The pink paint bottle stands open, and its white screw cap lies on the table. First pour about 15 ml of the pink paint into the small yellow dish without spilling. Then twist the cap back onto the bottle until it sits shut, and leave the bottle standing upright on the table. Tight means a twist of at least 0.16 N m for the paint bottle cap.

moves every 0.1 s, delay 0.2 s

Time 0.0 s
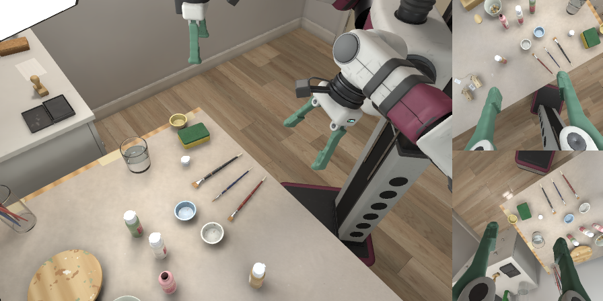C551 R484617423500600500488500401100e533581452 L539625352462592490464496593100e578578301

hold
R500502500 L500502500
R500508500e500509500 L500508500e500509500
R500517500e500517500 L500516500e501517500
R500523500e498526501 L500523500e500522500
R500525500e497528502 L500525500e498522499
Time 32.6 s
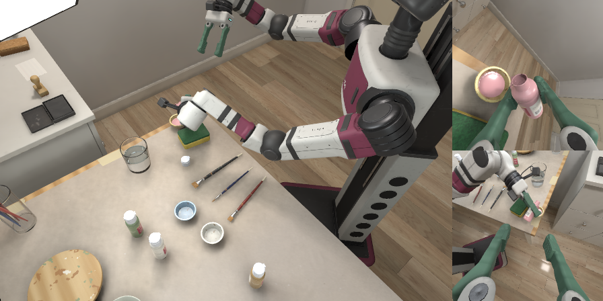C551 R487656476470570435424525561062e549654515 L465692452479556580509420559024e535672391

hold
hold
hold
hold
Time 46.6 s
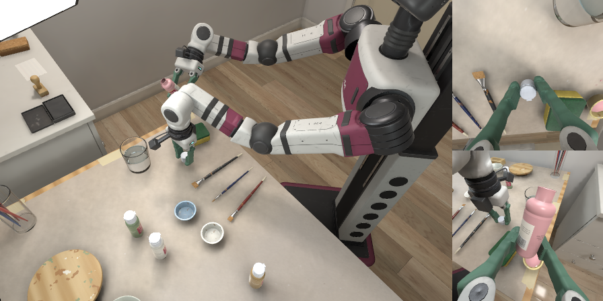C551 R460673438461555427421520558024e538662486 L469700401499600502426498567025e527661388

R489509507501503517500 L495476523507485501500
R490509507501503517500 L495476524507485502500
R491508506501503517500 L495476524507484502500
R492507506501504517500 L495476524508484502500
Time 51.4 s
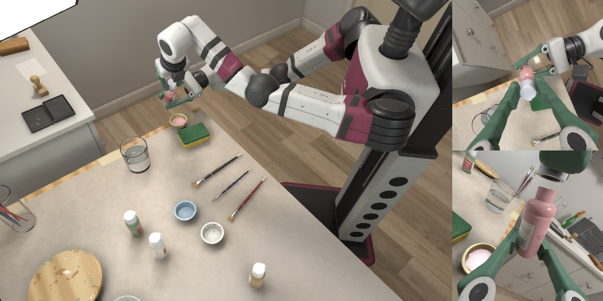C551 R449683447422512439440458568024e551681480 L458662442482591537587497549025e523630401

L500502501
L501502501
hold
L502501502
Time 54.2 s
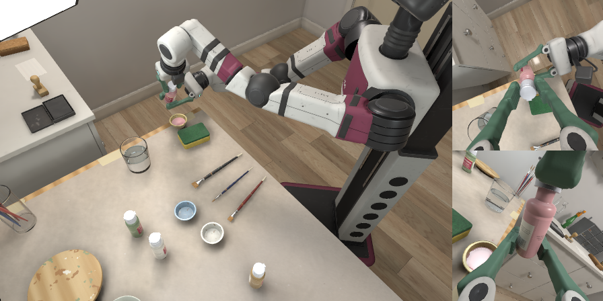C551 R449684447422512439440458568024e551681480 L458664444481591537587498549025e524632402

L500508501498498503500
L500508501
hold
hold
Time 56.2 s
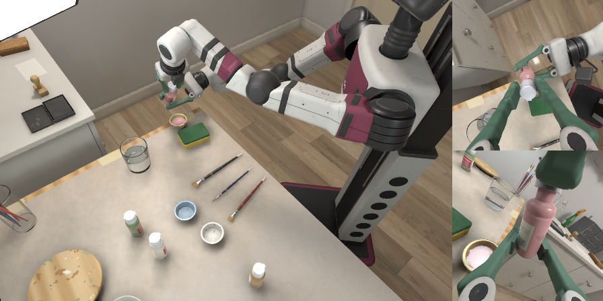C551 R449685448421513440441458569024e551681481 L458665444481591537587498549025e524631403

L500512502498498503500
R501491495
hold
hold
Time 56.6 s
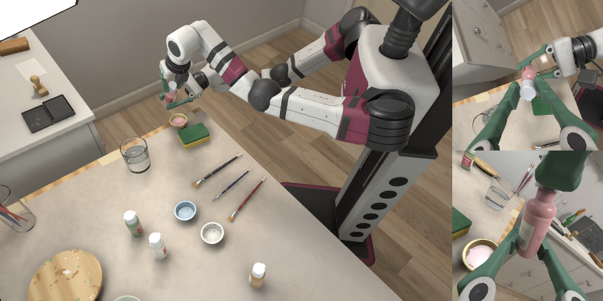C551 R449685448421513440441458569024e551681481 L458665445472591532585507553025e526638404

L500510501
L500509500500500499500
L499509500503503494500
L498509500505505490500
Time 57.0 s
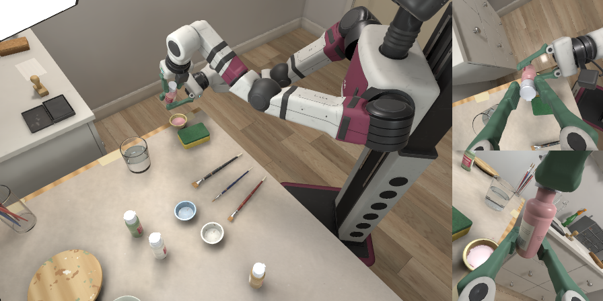C551 R449685448421513440441458569024e551681480 L458665444472591532585507553025e526638404

L498510500504503493500
L499511501
L499512502
L499512502
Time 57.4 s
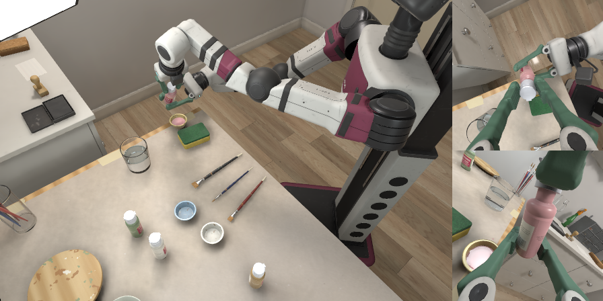C551 R448685447421514440440458568024e551681480 L457665444484591538587495548025e523627402

L500512502
L501512502
L501512503
L502513503499499501500
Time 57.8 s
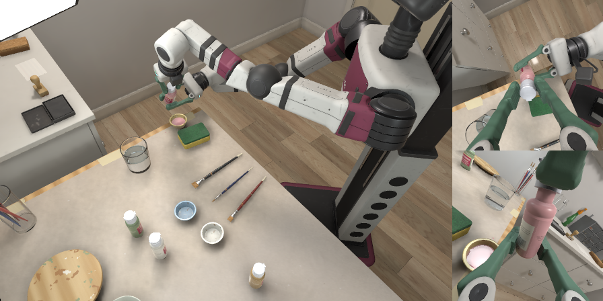C551 R449685448421514440441458569024e551681480 L457666444484591538588495548025e524626403

L501513504498498503500
L501514503497497505500
L500515503496497506500
L499515503496497505500
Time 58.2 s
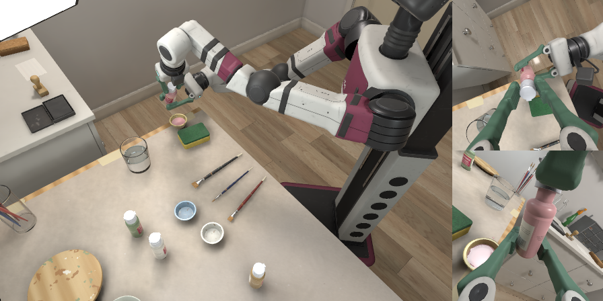C551 R449686448421513440441458569024e552681481 L457666445481591537587498549025e524631403

hold
hold
L500514502500499500500
hold
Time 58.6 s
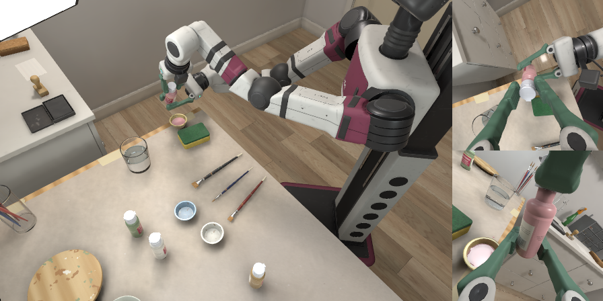C551 R449686448421513440441459569024e551681481 L457666445473591532585507552025e526636404

L500514503
hold
hold
L502512503
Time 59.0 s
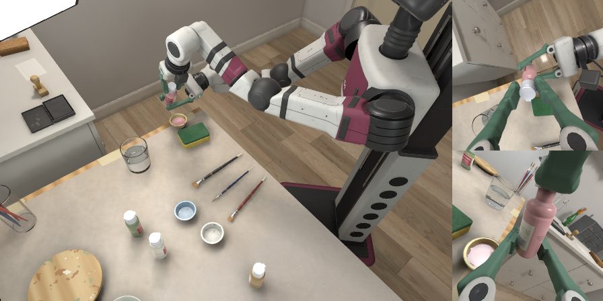C551 R449686448421513440441458569024e551681481 L457666445473591532585507553025e526637404

L504511502501501499500
L503511502503503494500
L500512501505505490500
L499513500504503493500
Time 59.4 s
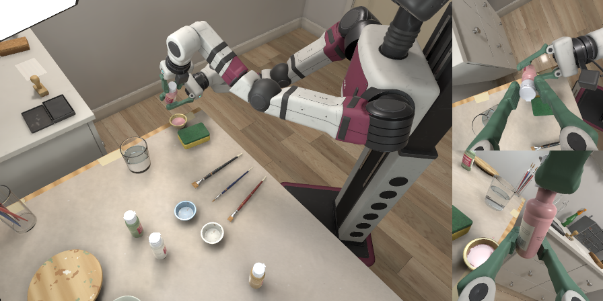C551 R449685448421513440441458568024e552681480 L458666445473591532585507552025e526638404

L499514501
L500514502500500499500
L500514503
hold
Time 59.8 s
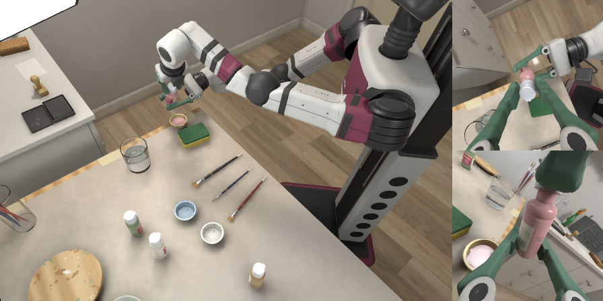C551 R449686448421513440441458568024e551681480 L458666445483591538588496548025e524630402

L501514502
L502515503
L502515504499499500500
L502516504498498502500
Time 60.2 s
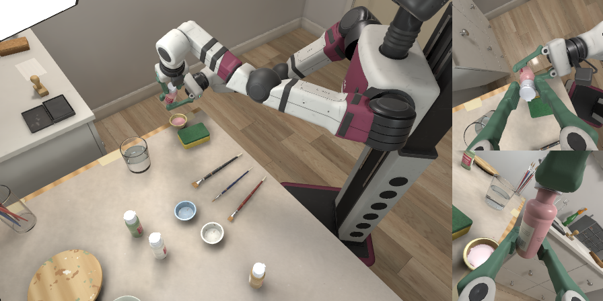C551 R449686448421513440440458569024e551681480 L458667445483591538588496548025e524629403

L501516503497497505500
L500517503496496506500
L500517503496496505500
L500517503498498503500
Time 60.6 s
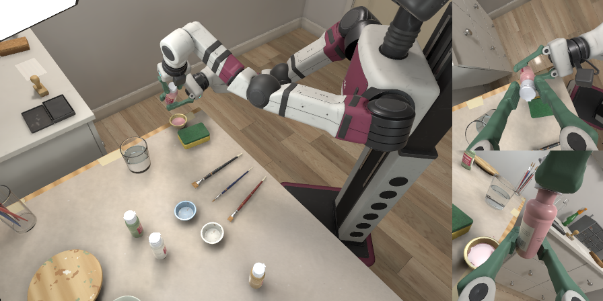C551 R449686448421513440441458569024e552681480 L458667445479591536587501550025e525635403

hold
hold
hold
L501511501
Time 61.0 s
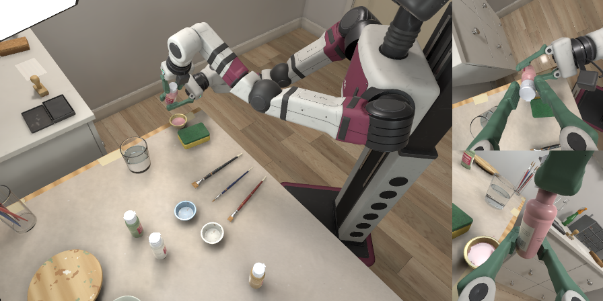C551 R449686448421513440441458569024e552681480 L458667446472590532585507552025e526639405

L503506499
L505501497
L505496495
L505491494
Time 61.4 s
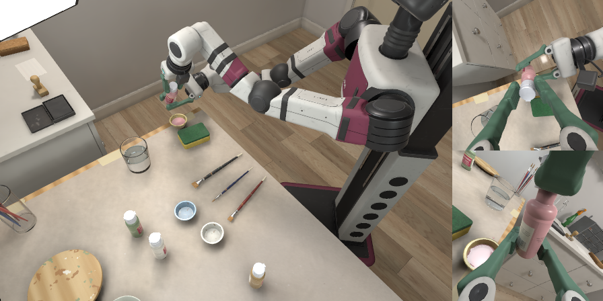C551 R449685448421513440441457568024e552681480 L459666445472590532585507553025e526640404

L506488494
L505487494
L504490496
L502494498
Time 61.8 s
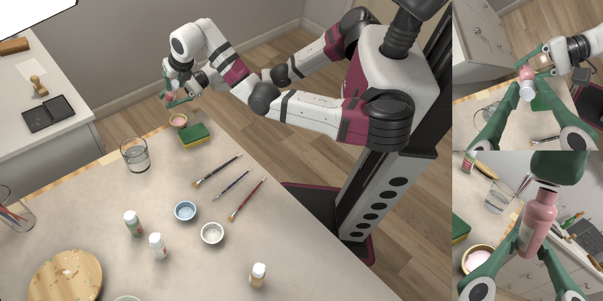C551 R449682446422512439441457568024e551681480 L461662443472591532585507553025e526640403

hold
hold
hold
L498502502496499500500
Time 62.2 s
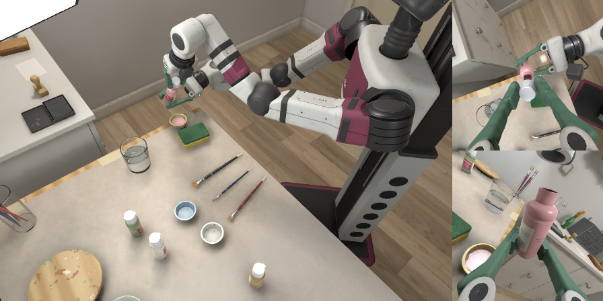C551 R449683447422512439441457568024e551681480 L462659442473591532585507553025e525640403

L496504504492497500500
L496504506491497500500
L497504506492498500500
L497504504495499500500
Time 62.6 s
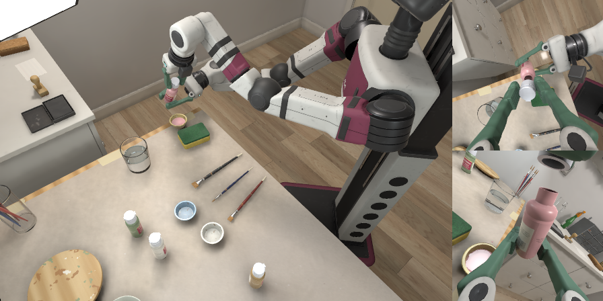C551 R449683447421512439441457568024e551681480 L461660442473593526584510554025e526636405

L497504501498499499500
L498503500
L499502501
L499502501
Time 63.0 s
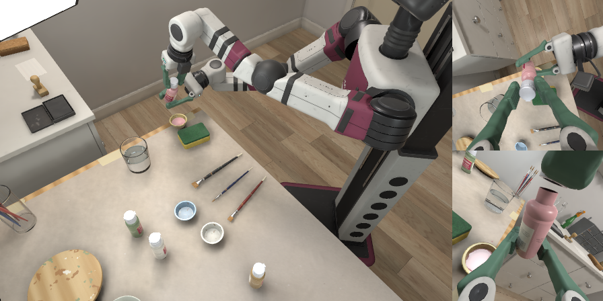C551 R449683447421512439441457568024e551681480 L459662444473595518583513555025e527626409

L500502501
hold
L501501500
L502501500
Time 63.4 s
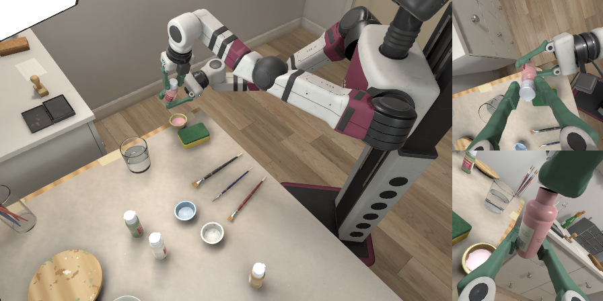C551 R449683447422512439441457568024e551681480 L459663445473595518583513555025e528625409

L502501500
L502501500500500501500
L501501500
L500502500500500503500
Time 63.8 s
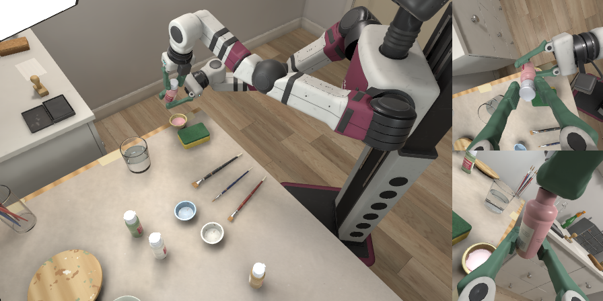C551 R449683447422512439441457568024e551681480 L459664445473595518583513555025e528627409

L500501500500499505500
L500501500501498505500
L499501500501499504500
L499501500500499504500
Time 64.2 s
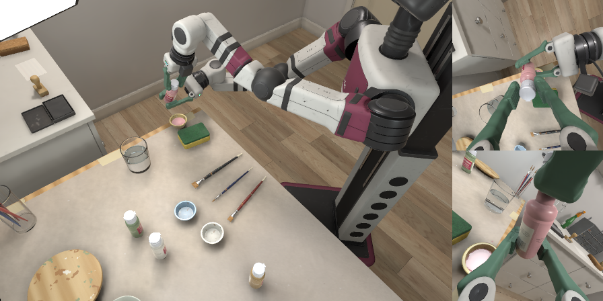C551 R449683447422512439441457568024e551681480 L459664445468593518581517555025e528634409

L500501500500499504500
hold
L500500499
hold
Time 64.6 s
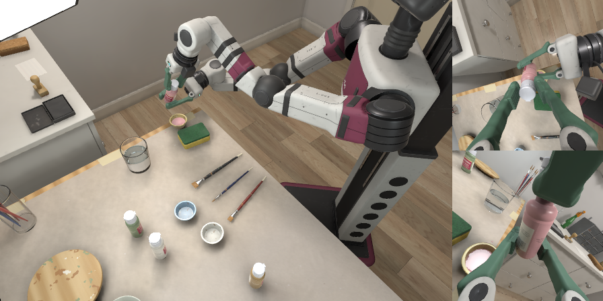C551 R449683447421512439441457568024e551681480 L459664445462591518579521557025e529640409

hold
L499502500
L498504501499502501500
L499503501494515504500
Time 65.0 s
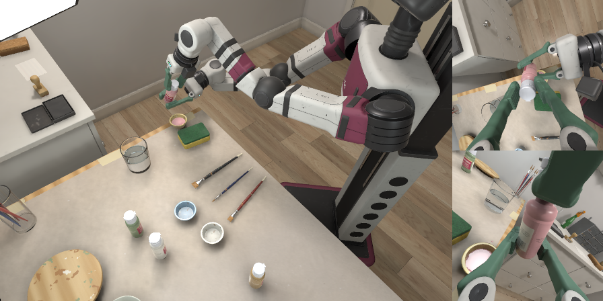C551 R449683447421513439441457568024e551681480 L459664445462591518579522557025e529640409

L500501500489528508500
L501501500487533510500
L501501500486535511500
L501501500486535510500
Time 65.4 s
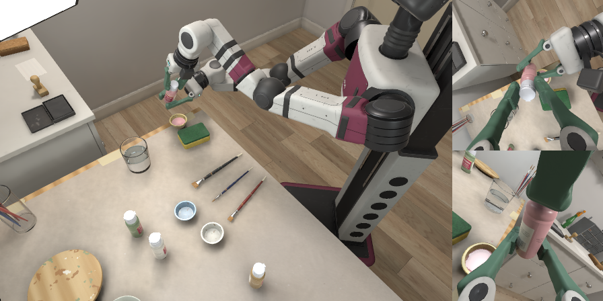C551 R449683447421513439440458568024e551681480 L459665445461590520588531536025e530642409

L500502500486535510500
L500502499486535510500
L501501499486535510500
L501501499486535510500
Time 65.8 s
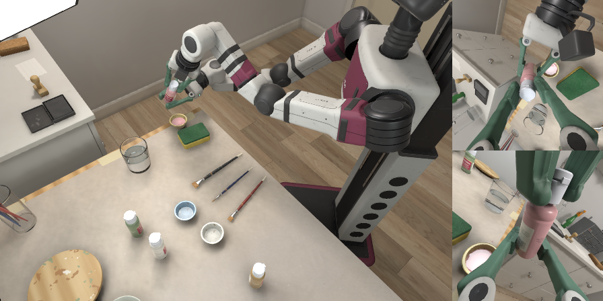C551 R449683447421513439440458568024e551681480 L459666446458587524586547480025e531646409

L501502499485534510500
L501502499485534510500
L500502499485535509500
L500502498485534509500
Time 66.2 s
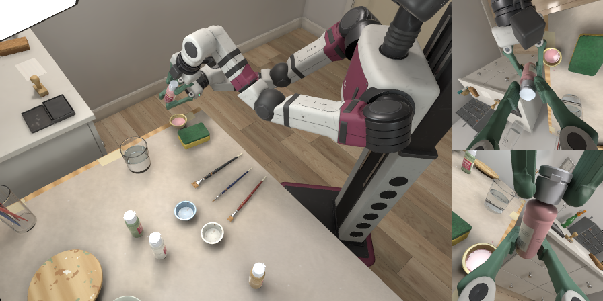C551 R449683447422513439440458569024e551681480 L459666445458586529554550432025e531649407

L500501498485534510500
L500501498485534510500
L500501499485534510500
L500501499485534510500
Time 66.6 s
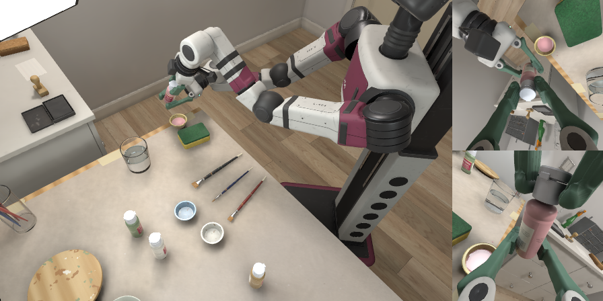C551 R449683447422513439440458569024e551681480 L460666445461586533502537407025e530649405

L500501498487532509500
L499501498491520506500
hold
hold
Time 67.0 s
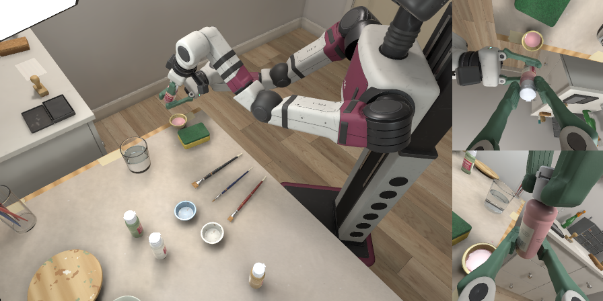C551 R449683447422512439440458568024e551681480 L460666445466587536450516415025e528647404

hold
L500501500499499500515
hold
hold
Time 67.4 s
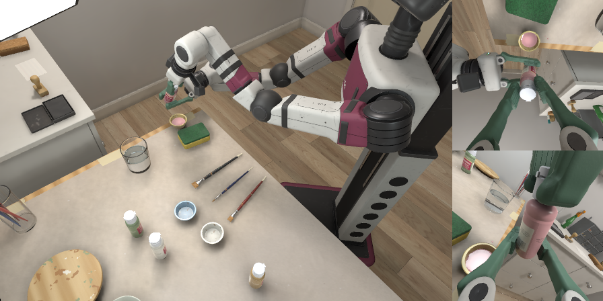C551 R449683447422512439440458568024e551681480 L460666445467588535445512418025e528647404

hold
hold
L500499500
hold
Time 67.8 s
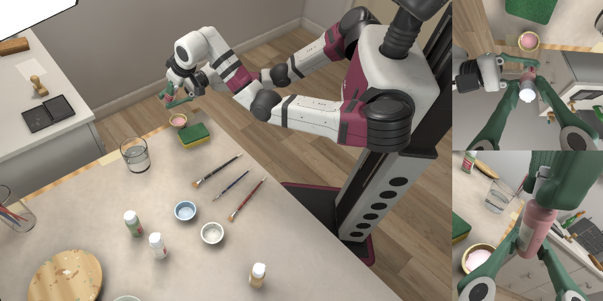C551 R449683447421512439441457568024e551681480 L460667444467588535445512417032e528646404

hold
L500499500498499500500
L500497501494498500500
L500497502497487497497
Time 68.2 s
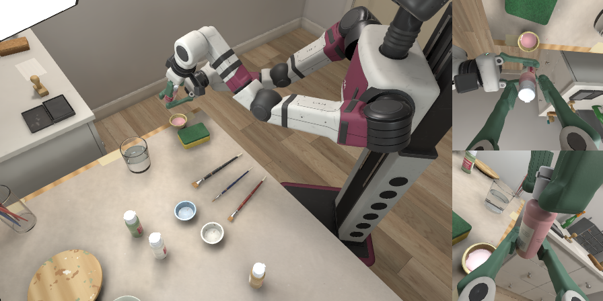C551 R449683447422512439441457568024e551681480 L459666444467588534446512417040e528646404

L500498501507470491500
L500499499515459488500
L500500499517455488500
L500500499517455487500
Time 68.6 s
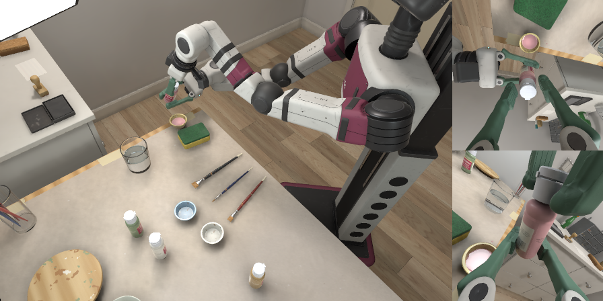C551 R449683447421512439441457568024e551681480 L459666445466590526467515407040e528642407

L500500500517456487500
L500500500517455487500
L500500500517455487500
L500499500517456488500
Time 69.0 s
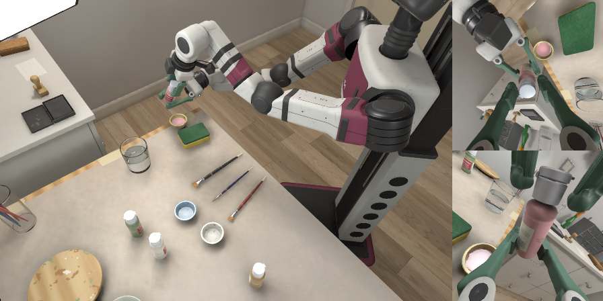C551 R449683447422512439441457568024e551681480 L459666445465590526537538415037e528642407

L501499500517455488500
L501500500517455487500
L500500500517455487500
L500500500517455488500
